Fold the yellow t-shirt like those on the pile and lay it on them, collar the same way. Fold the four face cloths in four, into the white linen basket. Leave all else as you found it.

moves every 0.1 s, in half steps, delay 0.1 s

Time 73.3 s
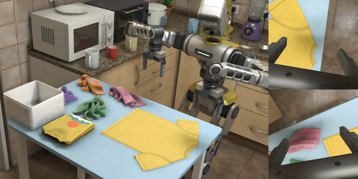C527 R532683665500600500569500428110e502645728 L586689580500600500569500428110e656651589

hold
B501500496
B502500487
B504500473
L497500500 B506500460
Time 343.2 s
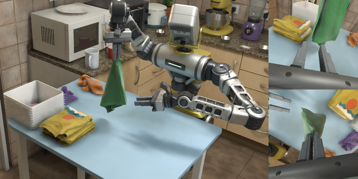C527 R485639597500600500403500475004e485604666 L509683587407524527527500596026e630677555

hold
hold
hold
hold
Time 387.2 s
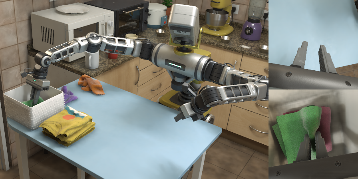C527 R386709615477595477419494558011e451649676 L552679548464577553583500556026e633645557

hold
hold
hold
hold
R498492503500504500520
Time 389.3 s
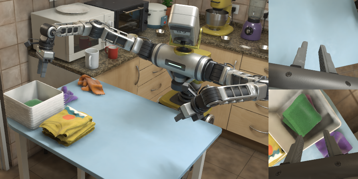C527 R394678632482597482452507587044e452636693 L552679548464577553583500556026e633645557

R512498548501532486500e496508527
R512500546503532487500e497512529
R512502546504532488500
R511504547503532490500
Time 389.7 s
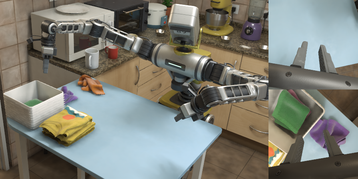C527 R397678642489598487474510596044e452637700 L552679548464577553583500556026e633645557

R510510549501532493500
R510516549502534494500
R510522552502534494500
R510526549502532494500
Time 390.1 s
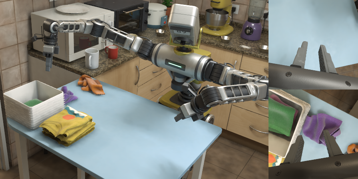C527 R399679652492599490499510600044e453639708 L552679548464577553583500556026e633645557

R508530547502532494500
R507532542503534493500
R506536538503534493500
R505538532502532494500
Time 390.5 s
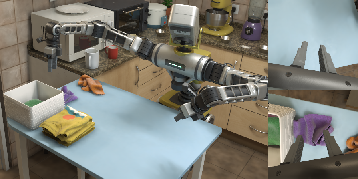C527 R401686662494600494524507597044e453644716 L552679548464577553583500556026e633645557

R504542527502528497500
R502550522502524497500
R502560517502520497500
R502570514500518497500e500534516
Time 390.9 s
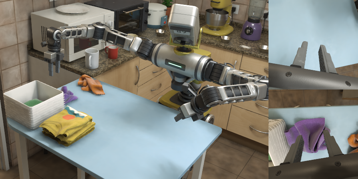C527 R402695668496600496544505590044e454648721 L552679548464577553583500556026e633645557

R501576511501518498500
R501564508500514500500
R500544503500510500500
R502522501
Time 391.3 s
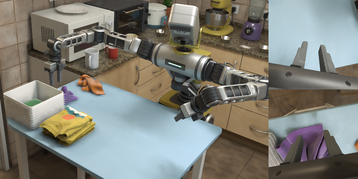C527 R402709670498600497555503583044e454654723 L552679548464577553583500556026e633645557

R500508500
hold
hold
R501506498
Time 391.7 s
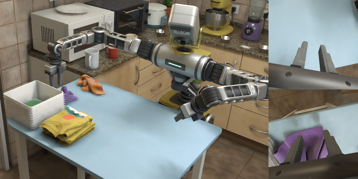C527 R402712671498600498557503582044e454655723 L552679548464577553583500556026e633645557

R501512498
R502522497
R504526495498498499500
R504528495
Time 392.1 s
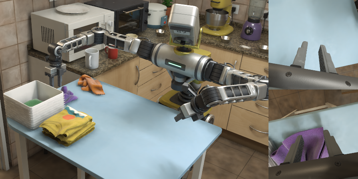C527 R402716670498600498557503582044e454655723 L552679548464577553583500556026e633645557

R504528495
R504522495500498500500
R502516497
hold
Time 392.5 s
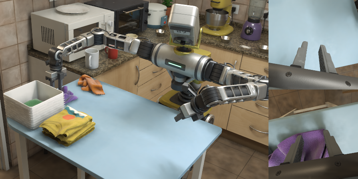C527 R403721669498600497556503583044e454656723 L552679548464577553583500556026e633645557

hold
R500500500
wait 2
R500504500
R500506500
R500508500
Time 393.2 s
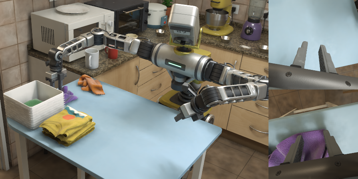C527 R403722669498600497556504583044e454656722 L552679548464577553583500556026e633645557

R500508500
R500510500
hold
hold
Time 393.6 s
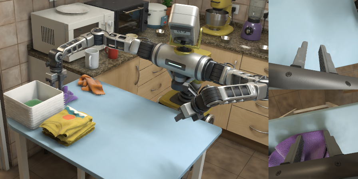C527 R403723669498600497555503583044e453657722 L552679548464577553583500556026e633645557

hold
R500506500
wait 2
R500506500500500500494
R498508499
R497506498500500500497
R495506496
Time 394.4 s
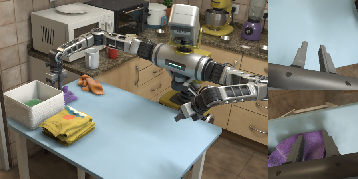C527 R403723669498600497555503583038e453657722 L552679548464577553583500556026e633645557

R495508496498500499495
R495508496
R497506498500500500497
R497508495
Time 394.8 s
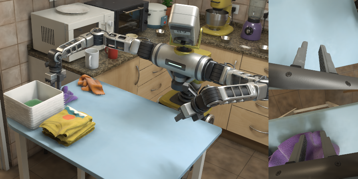C527 R403723668499600497556503583030e453656721 L552679548464577553583500556026e633645557

R497508495500500500495
R497508495
R497510498500500500496
R495510496
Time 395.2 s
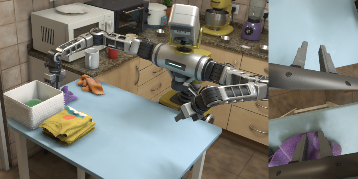C527 R402723667498600497556503583023e453656720 L552679548464577553583500556026e633645557

R497510498500500500496
R495510496
R495510496500500500495
R495510496
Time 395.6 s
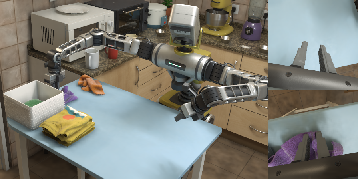C527 R402723667498600497556503583015e452656719 L552679548464577553583500556026e633645557

R497510498500500500497
R495510496
R497510495500500500495
R497510495500500500495
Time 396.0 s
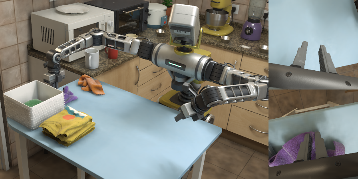C527 R401723666498600497556504583010e452656718 L552679548464577553583500556026e633645557

R497510498
hold
hold
R499510502501500498490
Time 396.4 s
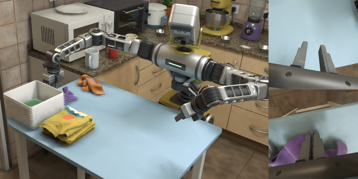C527 R400723665498600496556504583005e452656717 L552679548464577553583500556026e633645557

hold
hold
hold
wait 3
R502492501 L496500502
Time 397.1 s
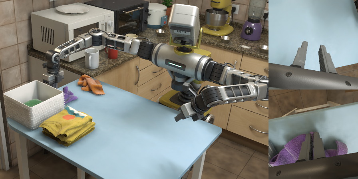C527 R400723665498600497555504583005e451656717 L552679548464577553583500556026e633645557

R504472501503498500500 L493502505502498501500
R508446499504496498500 L490502510503496505500
R514428498504494498500 L491500511503494505500
R517422495504490498500 L488500511503492505500
